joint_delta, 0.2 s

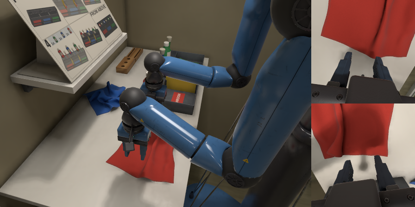R joints -17 -6 112 0 -107 -73, 383 -124 97, -1 0 -100, 100 -1 -1, 45. L joints -19 -4 111 0 -106 -71, 385 108 97, 0 0 -100, -100 1 0, 45. Torso joints 767. Base. Camera 215 583 704, 17 -77 -62, -97 -24 3

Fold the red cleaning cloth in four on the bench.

R497513488502501448500 L484485515501503572500 B500500500
